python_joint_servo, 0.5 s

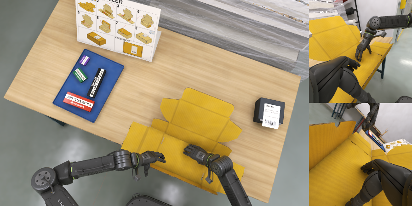R joints 41 28 -53 91 68 -64 -35, 496 -31 813, 2 3 -100, 22 98 3, 81, tips 13 -11 102, 18 89 104, 3 89 105, -11 90 102, -24 88 86. L joints 36 66 -54 130 72 -48 34, 380 124 904, -27 -39 -88, -86 51 3, 81, tips 13 10 103, 18 -89 104, 3 -90 105, -11 -90 102, -23 -89 85. Torso joints 711. Base. Camera 311 114 2165, 26 9 -96, 36 -93 1
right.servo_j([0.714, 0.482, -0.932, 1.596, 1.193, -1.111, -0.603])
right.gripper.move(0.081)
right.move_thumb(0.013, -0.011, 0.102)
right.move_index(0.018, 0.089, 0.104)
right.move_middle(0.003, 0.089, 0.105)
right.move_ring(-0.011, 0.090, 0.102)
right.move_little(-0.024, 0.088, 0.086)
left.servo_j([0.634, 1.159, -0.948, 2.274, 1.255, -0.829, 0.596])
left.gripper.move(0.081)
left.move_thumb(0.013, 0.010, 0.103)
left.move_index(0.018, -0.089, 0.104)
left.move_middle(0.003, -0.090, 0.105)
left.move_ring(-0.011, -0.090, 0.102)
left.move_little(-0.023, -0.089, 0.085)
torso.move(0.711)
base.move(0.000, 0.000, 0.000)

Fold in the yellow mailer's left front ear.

right.servo_j([0.711, 0.477, -0.941, 1.573, 1.189, -1.116, -0.611])
right.gripper.move(0.069)
right.move_thumb(0.013, -0.007, 0.103)
right.move_middle(0.005, 0.072, 0.108)
left.servo_j([0.635, 1.159, -0.947, 2.270, 1.258, -0.829, 0.596])
left.gripper.move(0.080)
left.move_ring(-0.010, -0.090, 0.102)
left.move_little(-0.023, -0.088, 0.085)
torso.move(0.710)
